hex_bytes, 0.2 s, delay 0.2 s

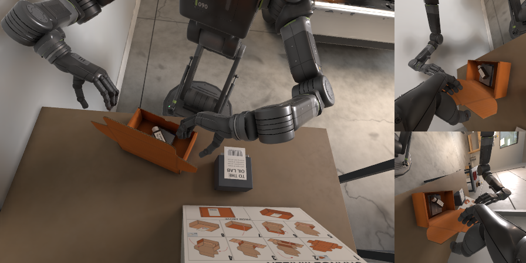R -223 527 315, 6 81 -59, 99 1 11, 52, tips 15 13 124, 21 80 126, 4 81 125, -12 81 122, -27 83 109. L 48 528 207, -46 80 -38, 61 -3 -79, 53, tips 15 -13 125, 21 -80 126, 4 -81 126, -12 -81 122, -27 -83 110. Base. Camera 1570, 9 90 42, 99 -10 0

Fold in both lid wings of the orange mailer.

7DF7EA8067DE7D17B07428008008008008008008008008008008008008008008007EB82A7FE81C7E083C72E800800800800800800800800800800800800800800800800800800
